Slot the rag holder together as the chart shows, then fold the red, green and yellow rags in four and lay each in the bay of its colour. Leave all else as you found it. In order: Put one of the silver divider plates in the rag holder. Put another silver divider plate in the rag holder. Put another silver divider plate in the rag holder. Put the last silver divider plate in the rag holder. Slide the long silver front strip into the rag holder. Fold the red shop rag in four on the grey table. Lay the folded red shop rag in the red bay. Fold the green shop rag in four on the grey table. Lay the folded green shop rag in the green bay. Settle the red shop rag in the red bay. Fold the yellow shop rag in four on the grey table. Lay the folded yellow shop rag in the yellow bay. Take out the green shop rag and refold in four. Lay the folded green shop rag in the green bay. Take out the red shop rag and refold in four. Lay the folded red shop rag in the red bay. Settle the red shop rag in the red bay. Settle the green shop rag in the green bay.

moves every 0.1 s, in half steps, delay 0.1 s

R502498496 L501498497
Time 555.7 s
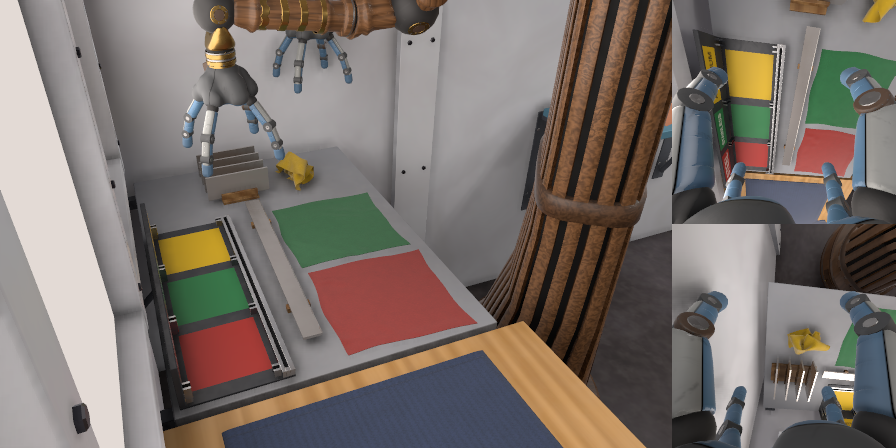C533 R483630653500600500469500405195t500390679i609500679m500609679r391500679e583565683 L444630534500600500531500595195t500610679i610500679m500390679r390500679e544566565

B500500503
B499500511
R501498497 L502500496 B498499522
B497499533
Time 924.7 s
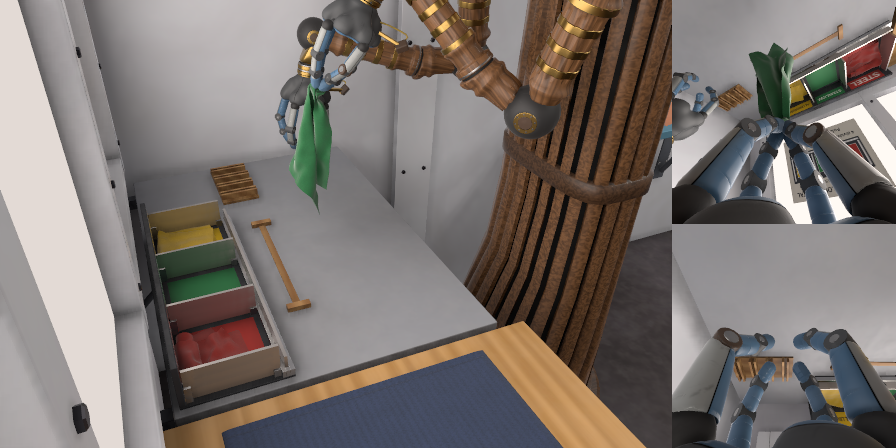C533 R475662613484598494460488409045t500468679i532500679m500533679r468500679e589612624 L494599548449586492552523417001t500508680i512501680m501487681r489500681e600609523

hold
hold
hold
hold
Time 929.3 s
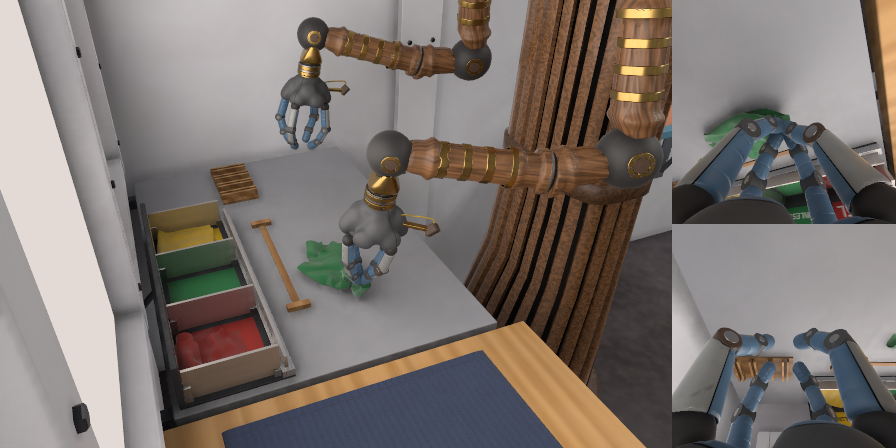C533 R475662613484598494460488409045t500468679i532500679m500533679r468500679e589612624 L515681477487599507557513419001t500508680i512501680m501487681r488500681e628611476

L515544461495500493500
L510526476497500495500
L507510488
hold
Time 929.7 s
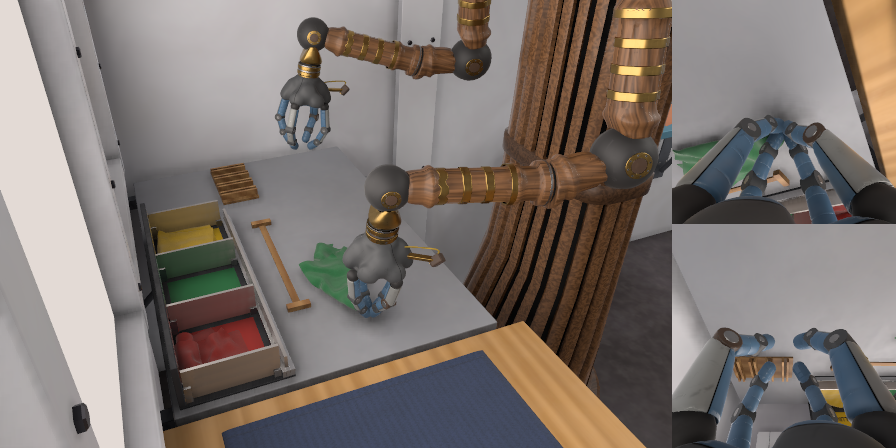C533 R476662613484598494460488409045t500468679i532500679m500533679r468500679e589612624 L517690470493600506557509419001t500508680i512501680m501487681r488500681e626612477

hold
hold
L502492506501494502500
L501480512501488502500
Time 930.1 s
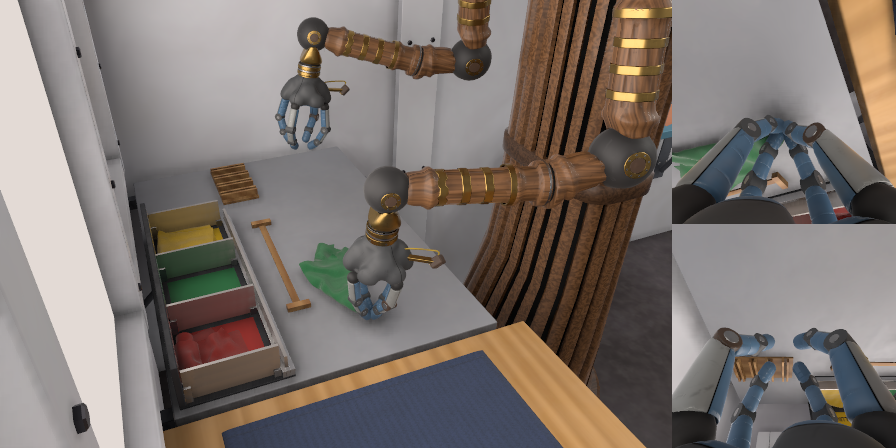C533 R476662613484598494460488409045t500468679i532500679m500533679r468500679e589612624 L517690470492600505558509419001t500508680i512501680m501487681r488500681e626612477

L497464521501482504500
L494450531502474506500
L494438538505468507500
L494432541507466507500
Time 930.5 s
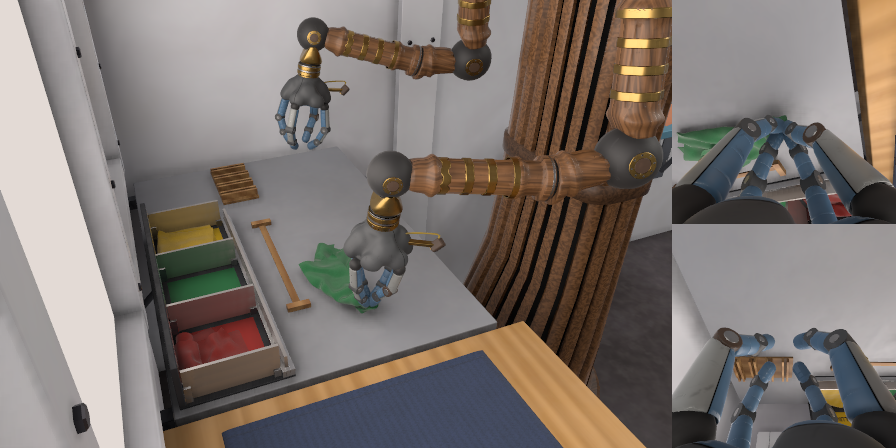C533 R476662613484599494460488409045t500468679i532500679m500533679r468500679e589612624 L516681475488599504570512430001t500508680i512501680m501487681r489500681e629611476

L494432541506464505500
L492432542505464507500
L493432543505464507500
L495432542505464507500
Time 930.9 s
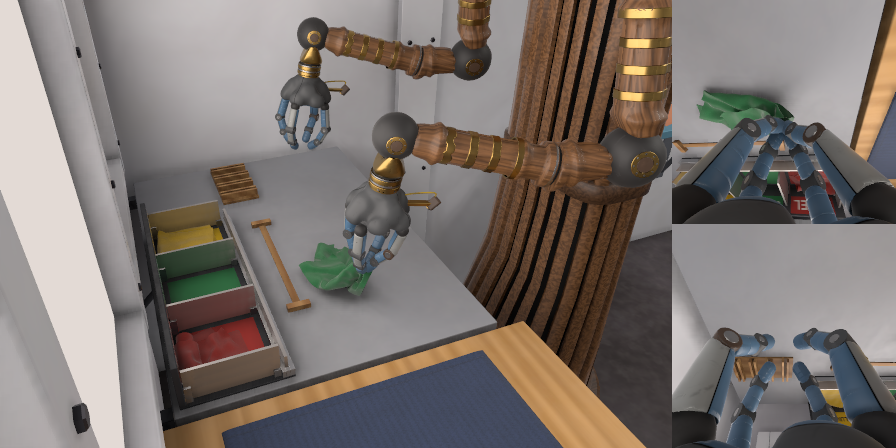C533 R476662613484599494460488409045t500468679i532500679m500533679r468500679e589612624 L514666484481598504586518452000t500508680i512501680m501487681r489500681e630612478

L493432543507464507500e491502508
L492434544507464507500
L491438547507464507500
L492440549507464507500
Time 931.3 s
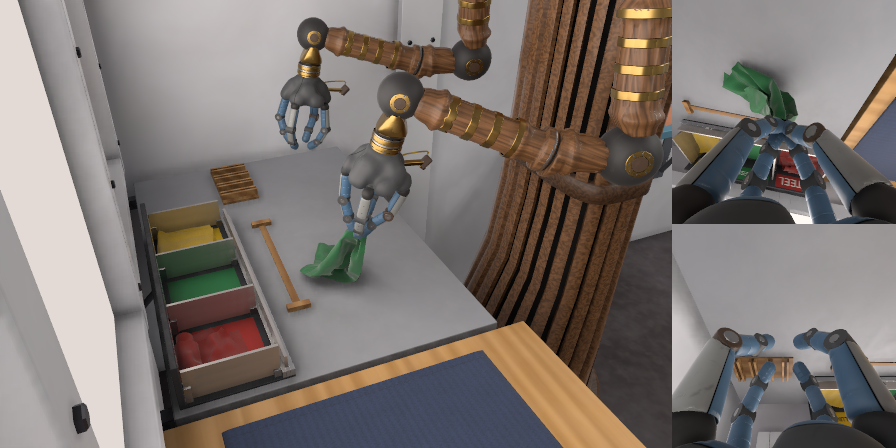C533 R476662613484599494460488409045t500468679i532500679m500533679r468500679e589612624 L512651494475597502594525478000t500507680i512501680m501487681r489500681e629612480

L492442552510466508500
L491444554510466508500
L491446557510466508500
L491448557512466507500
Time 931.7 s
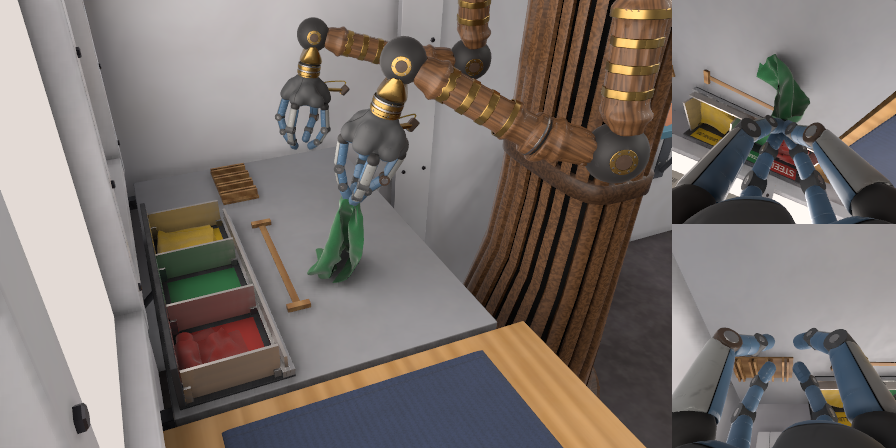C533 R475662613484599494460488409045t500468679i532500679m500533679r468500679e589612624 L509639505469595501595531506000t500507680i512501680m501487681r489500681e624613486

L491448557513466508500
L491448557513466508500
L491448557513466508500
L492450556512466507500
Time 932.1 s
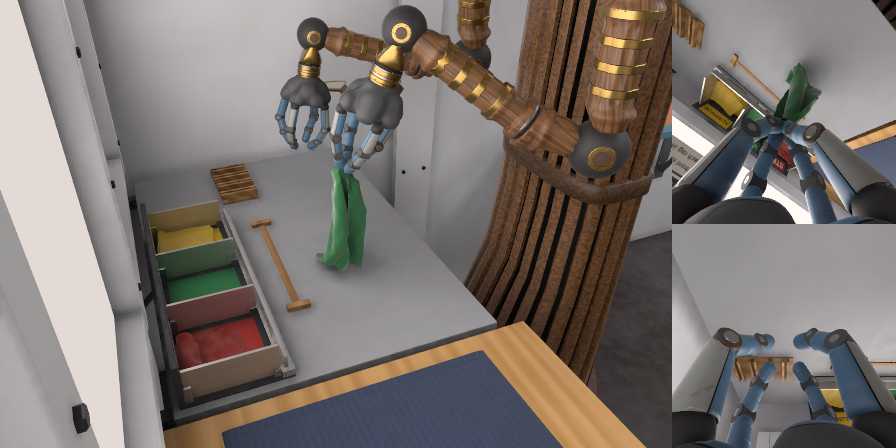C533 R475662613484599494460488409045t500468679i532500679m500533679r468500679e589612624 L506627518463593501587535534000t500507680i512501680m501487681r489500681e618614492

L491450557512466507500
L491448557511466509500
L492448559511466509500
L493448558513466508500
